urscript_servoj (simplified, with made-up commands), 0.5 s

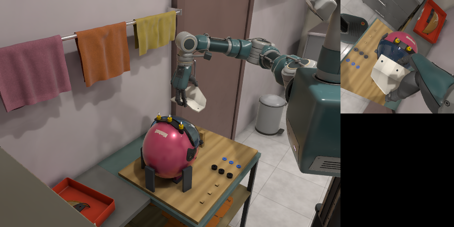R joints 67 79 -57 105 91 -97 -35, 414 -397 1137, -27 -47 -84, 42 73 -54, 91, tips 15 -5 125, 23 101 126, 6 101 125, -10 42 56, -22 42 51. Torso joints 820. Base. Camera 330 646 1639, 14 -86 -50, -99 -16 0
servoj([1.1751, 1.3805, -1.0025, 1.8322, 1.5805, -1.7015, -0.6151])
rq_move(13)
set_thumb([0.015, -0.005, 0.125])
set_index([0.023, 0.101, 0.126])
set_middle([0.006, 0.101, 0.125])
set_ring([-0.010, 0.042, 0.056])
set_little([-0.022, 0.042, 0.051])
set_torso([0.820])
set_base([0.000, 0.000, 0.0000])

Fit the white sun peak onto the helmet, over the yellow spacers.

servoj([1.2094, 1.2588, -1.0075, 1.7862, 1.5384, -1.7419, -0.5550])
rq_move(53)
set_thumb([0.016, 0.010, 0.127])
set_index([0.023, 0.093, 0.127])
set_middle([0.006, 0.095, 0.126])
set_ring([-0.010, 0.041, 0.057])
